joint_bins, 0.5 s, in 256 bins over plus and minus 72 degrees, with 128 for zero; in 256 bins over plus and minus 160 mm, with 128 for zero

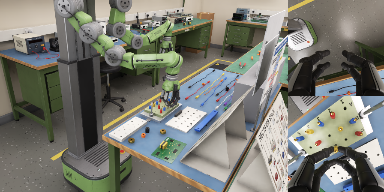R joints -23 41 -4 60 139 120 102, 588 19 864, 0 0 -100, 51 86 0, 6, tips 18 -11 146, 18 11 145, -18 5 143, -18 -5 143. L joints 70 -12 57 67 121 146 -60, 220 580 921, 0 0 -100, 36 93 0, 30, tips 18 23 146, 18 -23 147, -18 -23 147, -18 23 147. Torso joints 764. Base. Camera 1146 -1034 1472, -52 74 -43, 81 58 3

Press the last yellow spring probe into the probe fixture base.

128 129 127 126 130 124 130 0 128 119 134 128 140 137 128 140 137 128 117 137 128 128 128 128 128 128 128 61 128 128 128 128 128 128 128 128 128 128 128 128 128 128 128 128
